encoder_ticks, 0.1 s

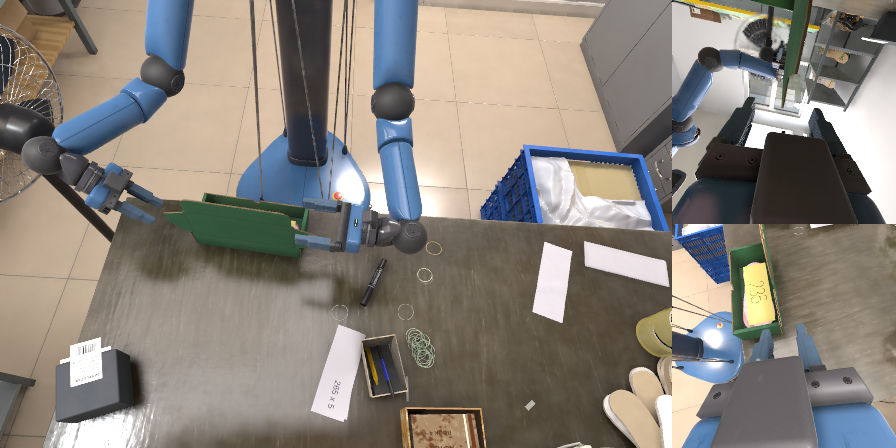R joints 27 25 78 52 -112 -94, 559 -277 157, 13 76 -64, 99 -12 5, 35. L joints 9 30 55 89 -103 84, 585 71 211, -8 -100 0, 100 -8 1, 78. Torso joints 659. Base. Camera 996 129 973, -47 1 -88, -6 100 5
2357,2337,2939,2645,771,977,35,2145,2393,2669,3058,877,3006,78,659,0,0,2048

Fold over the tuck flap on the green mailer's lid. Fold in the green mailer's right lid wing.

2354,2338,2933,2635,770,974,35,2145,2393,2669,3058,877,3006,78,659,0,0,2048
